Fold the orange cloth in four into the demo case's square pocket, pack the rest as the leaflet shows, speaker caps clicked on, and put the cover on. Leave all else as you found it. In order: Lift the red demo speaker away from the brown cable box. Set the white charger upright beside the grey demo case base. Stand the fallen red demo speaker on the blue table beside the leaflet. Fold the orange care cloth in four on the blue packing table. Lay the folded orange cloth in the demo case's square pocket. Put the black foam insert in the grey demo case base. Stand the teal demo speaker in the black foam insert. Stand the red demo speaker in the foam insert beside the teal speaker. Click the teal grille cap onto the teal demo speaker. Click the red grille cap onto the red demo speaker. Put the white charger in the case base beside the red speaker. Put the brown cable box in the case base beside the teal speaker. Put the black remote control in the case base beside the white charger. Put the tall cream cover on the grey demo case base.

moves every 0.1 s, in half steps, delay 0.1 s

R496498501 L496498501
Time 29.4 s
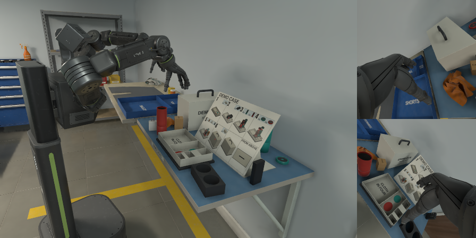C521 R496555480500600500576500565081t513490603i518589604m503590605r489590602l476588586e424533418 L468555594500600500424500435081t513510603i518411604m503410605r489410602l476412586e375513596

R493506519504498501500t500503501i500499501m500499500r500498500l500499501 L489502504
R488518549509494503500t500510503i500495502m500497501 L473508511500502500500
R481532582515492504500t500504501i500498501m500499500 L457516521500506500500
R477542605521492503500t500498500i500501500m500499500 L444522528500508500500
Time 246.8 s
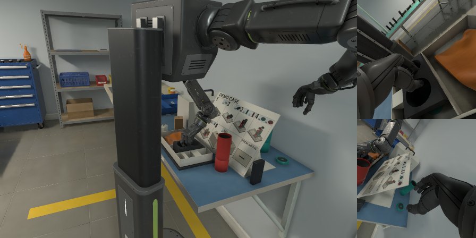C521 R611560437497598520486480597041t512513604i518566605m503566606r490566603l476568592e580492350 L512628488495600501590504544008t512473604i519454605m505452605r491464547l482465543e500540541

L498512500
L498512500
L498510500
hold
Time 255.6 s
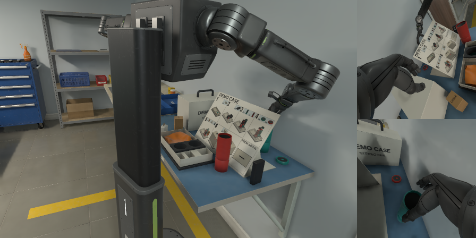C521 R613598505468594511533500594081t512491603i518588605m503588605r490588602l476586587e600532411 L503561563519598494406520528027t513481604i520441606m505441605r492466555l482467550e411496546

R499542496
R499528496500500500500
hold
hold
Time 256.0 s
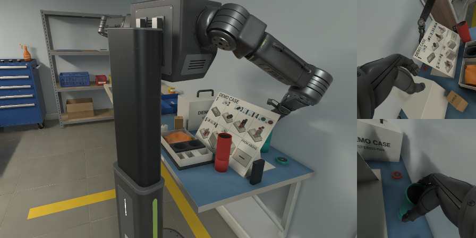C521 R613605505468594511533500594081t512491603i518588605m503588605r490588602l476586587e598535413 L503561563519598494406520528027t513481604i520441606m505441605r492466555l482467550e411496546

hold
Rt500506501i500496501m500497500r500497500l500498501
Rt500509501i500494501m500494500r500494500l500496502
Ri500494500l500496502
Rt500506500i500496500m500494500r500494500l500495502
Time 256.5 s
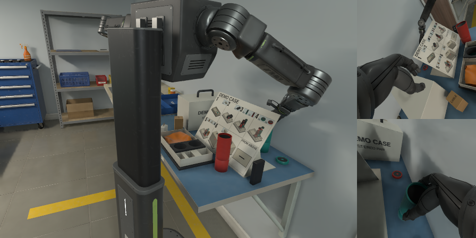C521 R613605505468594511533500594073t512498604i518582606m503584605r490583602l477582589e598535413 L503561563519598494406520528027t513481604i520441606m505441605r492466555l482467550e411496546

Rt500505500i500496500m500494500r500494500l500495502
Rt500506500i500495500m500495500r500494500l500494502
Rt500506500m500495500r500494500l500495501
Rt500505500i500496500m500495500r500494500l500496500
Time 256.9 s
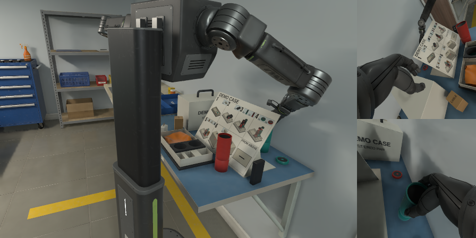C521 R613605505468594511533500594060t512505604i517577605m503577605r490576602l477573592e598535413 L503561563519598494406520528027t513481604i520441606m505441605r492466555l482467550e411496546

Rt501500500i500496500m500495500r500495500l499499499
Rt500499500i500496500m500500501r500495500l499502499
Rt500501500i500501500r500498500l499503498
Rt500518499i500494500m500496500l499503498
Rt502534494i500484499m500490499l499503498
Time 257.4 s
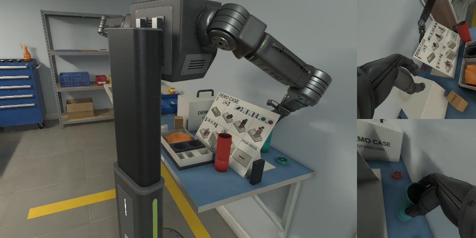C521 R613605505468594511533500594057t513505604i518573605m503575606r490570602l478568594e598535413 L503561563519598494406520528027t513481604i520441606m505441605r492466555l482467550e411496546

Rt504544487i500476497m500487498r500494500l499503498
R500500498t503541487m500486497r500493500l499503498
Rt503542486i499474496m500484497r500492499l499501498
hold
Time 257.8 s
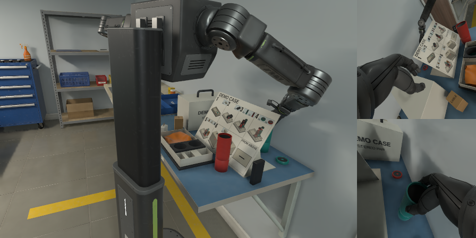C521 R613605505468594511533500594052t514509605i518573605m503575606r489570602l477568594e598535413 L503561563519598494406520528027t513481604i520441606m505441605r492466555l482467550e411496546

hold
Rl500501499
hold
hold
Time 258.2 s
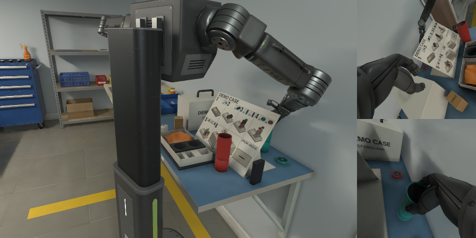C521 R613605505468594511533500594052t515509605i518573605m503574605r489569602l477569592e598535413 L503561563519598494406520528027t513481604i520441606m505441605r492466555l482467550e411496546

hold
R498466498t500542485m501485497e513476492
R497428496500498500500
R497390496500494500500
R493370493500492500500 L499498496
R488362490502490500500
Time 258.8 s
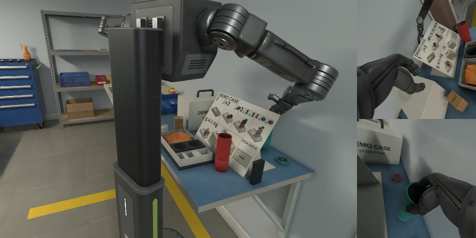C521 R613594504468594510531500595052t513509605i518573605m503574605r489570602l477569591e602527409 L503561563519598494406520528027t513481604i520441606m505441605r492466555l482467550e411496546

R484358489502488500500e521438470
R480360489500486500500e518440475
R476360490500484500500e518438485
R468362491500482500500
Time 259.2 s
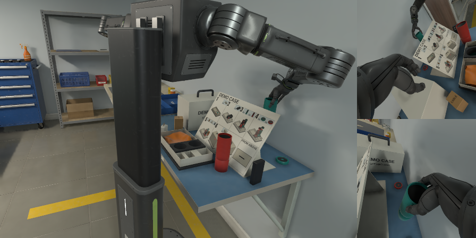C521 R611570503468594509525500597052t513509605i518573606m503574605r489570602l477569591e606517403 L503561563519598494406520528027t513481604i520441606m505441605r492466555l482467550e411496546

R462364492500480500500
R452368492500478500500
R442372496502474498500
R424384497502472498500
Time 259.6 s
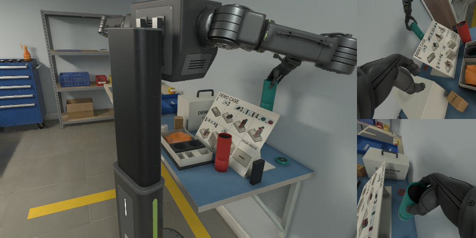C521 R604548502467594505514500599052t513509605i518573606m503574605r489570602l477569591e607508402 L504561563519598494406520528027t513481604i520441606m505441605r492466555l482467550e411496546

R409400499502468500500
R390426498500466500500e506472521
R376456497500466500500e504482526
R367488494500468502500e502496526
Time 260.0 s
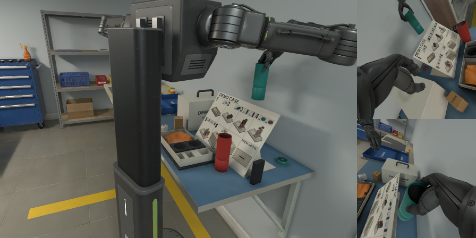C521 R589532501468595500495499600052t513509605i518573606m503574605r489570602l477569591e608503405 L504561563519598494406520528027t513481604i520441606m505441605r492466555l482467550e411496546

R365514492500470502500e501510528
R368534490500474502500e499520531
R374548487500476502500e497526533
R380562484501480504500e495534531
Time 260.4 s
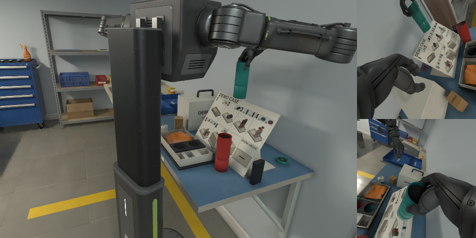C521 R566535500469595494479499598052t513509605i518573606m503574605r489570602l477569591e608506410 L503561563519598494406520528027t513481604i520441606m505441605r492466555l482467550e411496546

R383568481501482504500
R387576481500484502500
R393582478500484502500
R399588479500486502500
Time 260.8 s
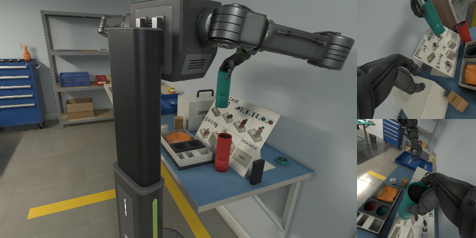C521 R548546497468594491470499595052t513509605i518573606m503574605r489570602l477569591e607511414 L503561563519598494406520528027t513481604i520441606m505441605r492466555l482467550e411496546

R405592478500488502500
R413598478500490502500
R421604479500492502500
R434612481m501485498r502493500
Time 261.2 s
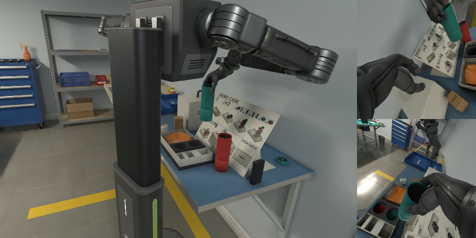C521 R530565493468594488462499592052t513509605i518573606m503574605r489570602l477569591e602526420 L503561563519598494406520528027t513481604i520441606m505441605r492466555l482467550e411496546

R446614483500498500500e464570504
R465604486
R482586491
R495552495
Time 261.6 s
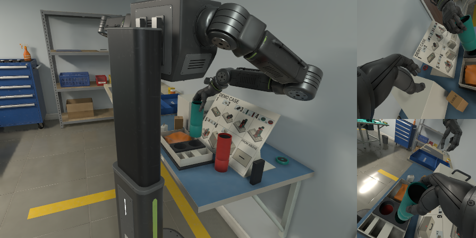C521 R521584491468594487460499592052t512509605i518573606m503574606r490570602l477569591e596537420 L503561563519598494406520528027t513481604i520441606m505441605r492466555l482467550e411496546

hold
R502504498
hold
hold
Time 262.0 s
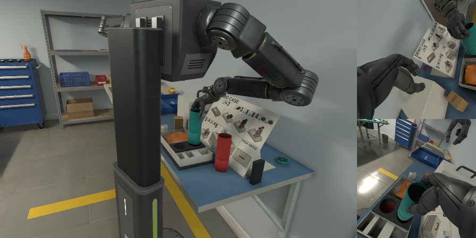C521 R521589491468594487460499592052t512509605i518573606m503574606r490570602l477569591e595538420 L503561563519598494406520528027t513481604i520441606m505441605r492466555l482467550e411496546

hold
R501498494
R501500492500500498500
R501502492499500496500
R501502492
hold
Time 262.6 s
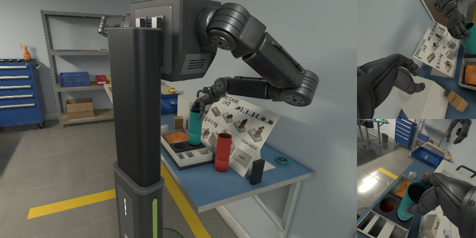C521 R521589490469594487460500592052t512509605i518573606m503574606r490570602l477569591e595539420 L503561563519598494406520528027t513481604i520441606m505441605r492466555l482467550e411496546

hold
R501502496
R499506496
R499510496
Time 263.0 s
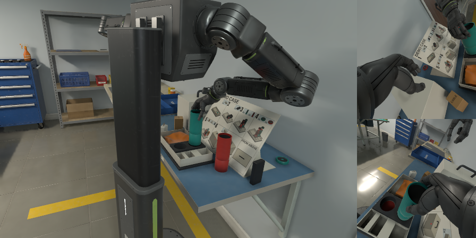C521 R522590490470594487460500592052t512509605i518573606m503574606r490570602l477569591e595539419 L503561563519598494406520528027t513481604i520441606m505441605r492466555l482467550e411496546

R500512498
R500512498
R500512498
R500512498
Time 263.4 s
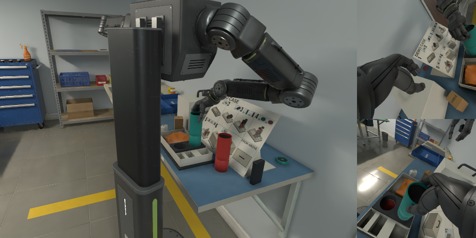C521 R521593490469594487460500592052t512509605i518573606m503574606r490570602l477569591e594540419 L503561563519598494406520528027t513481604i520441606m505441605r492466555l482467550e411496546

R502512498
R501512496
R499512496
R499512496
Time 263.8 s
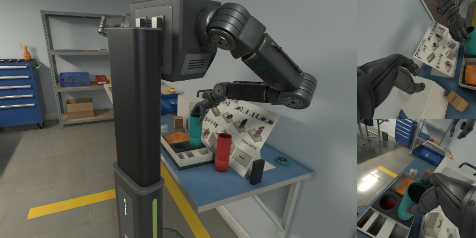C521 R522595490470594487460500592052t512509605i518573606m503574606r490570602l477569591e594541419 L503561563519598494406520528027t513481604i520441606m505441605r492466555l482467550e411496546

R500512498t504542486i498475496
R500512498
R500512498
R499512496
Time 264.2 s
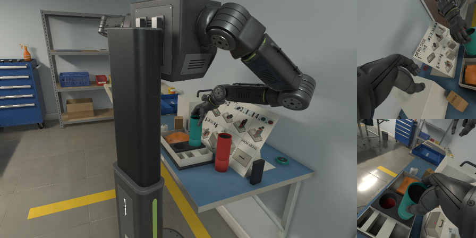C521 R521597490469594487460500592052t513509605i517573605m503574606r490570602l477569591e593541419 L503561563519598494406520528027t513481604i520441606m505441605r492466555l482467550e411496546

R499512496
R499512496
R500512498
R500512498
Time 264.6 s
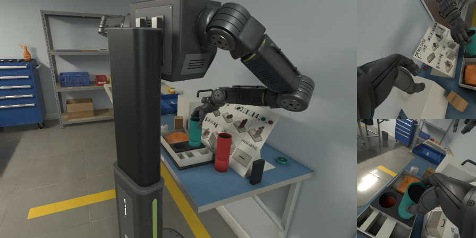C521 R521600490469594487460500592052t513509605i517573605m503574606r490570602l477569591e592543419 L503561563519598494406520528027t513481604i520441606m505441605r492466555l482467550e411496546

R500512498
R499512496
R499510496
R502508498t501542486r501493499
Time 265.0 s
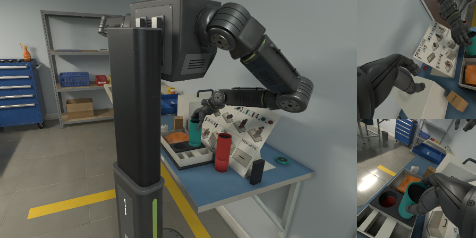C521 R521602490469594487460499592052t514509605i517573605m503574606r490570602l477569591e592543419 L503561563519598494406520528027t513481604i520441606m505441605r492466555l482467550e411495546

hold
R500498498
hold
hold
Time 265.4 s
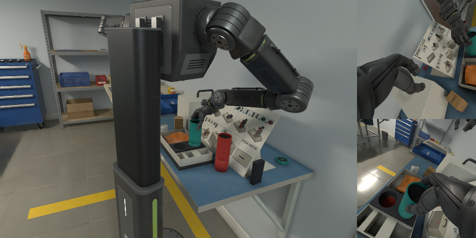C521 R521602490469594487460499592052t514509605i517573605m503574606r490569602l477569591e592543419 L503561563519598494406520528027t513481604i520441606m505441605r492466555l482467550e411496547

hold
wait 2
R502500498t499527494i500485499m501491499r500496500
R502500498t500505500i500497500m500498500r500499500
Rt500499500i500501500m500501500r500501500l500501500
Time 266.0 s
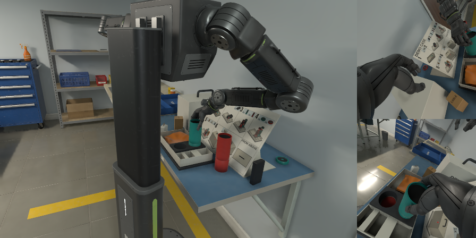C521 R521602490469594487460500592054t514508605i517573605m503574606r490570602l477569591e592543419 L503561563519598494406520528027t513481604i520441606m505441605r492466555l482467550e411496546

Rt500499500i499502500m500502500r500502500l500502500
Rt500499500i499502500m500502500r500503500l500503500
Rt500499500i500502500m500503500r500503500l500503500
Rt500493499i500507500m500507500r500507500l500508499
Rt499489499i501509500m500510499r500510500l500510497
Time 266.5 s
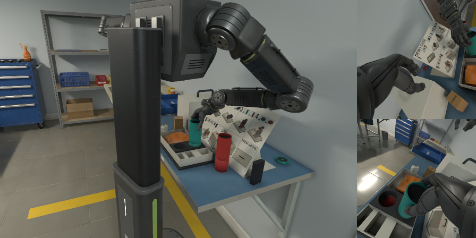C521 R522602490470594487460500592059t514505605i516576605m503577606r489573602l477572592e592543419 L503561563519598494406520528027t513481604i520441606m505441605r492466555l482467550e411496546

Rt499492500m500506500r500507500
Rt499497501i501502500m500501500
Rt499501500i500498500m500497500
Ri500497500m500496500
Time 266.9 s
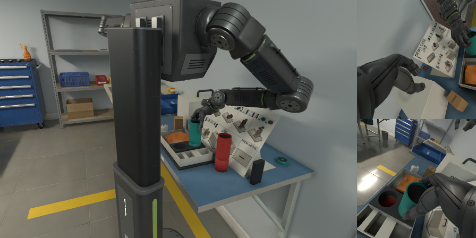C521 R522602490470594487460500592077t513496604i517585605m503585606r489581602l477579590e592543419 L503561563519598494406520528027t513481604i520441606m505441605r492466555l482467550e411496546

Rt500501500
Ri500499500
R500490498
R499470496
